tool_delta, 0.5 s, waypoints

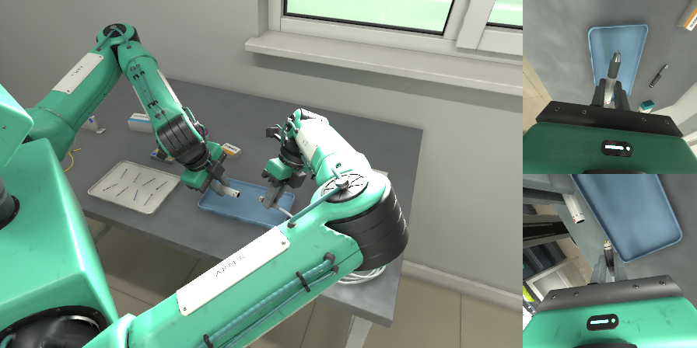R 16 633 618, -38 91 -17, 63 39 67, 15. L -105 624 661, 34 91 23, 46 -37 81, 17. Camera 718, -1 66 75, 100 1 0

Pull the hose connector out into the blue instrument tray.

R544540515461503511485 L555523511536500494483
